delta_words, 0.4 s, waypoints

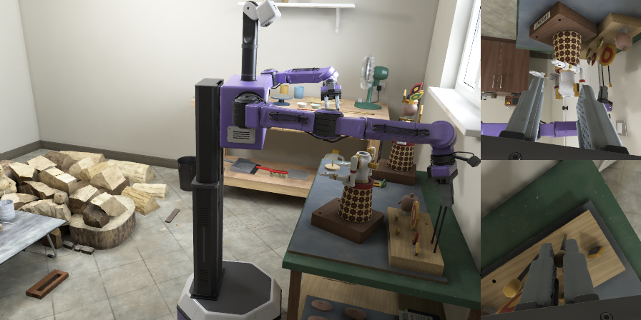R 656 509 1074, 21 96 -17, -66 1 -75, 12. L 438 372 1753, -2 63 -77, 98 -15 -14, 36. Base. Camera 750, 1 34 94, 100 -3 0

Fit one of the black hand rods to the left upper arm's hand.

R left 27 up 125 near 6 cw 9 close 12 L right 0 B500500500
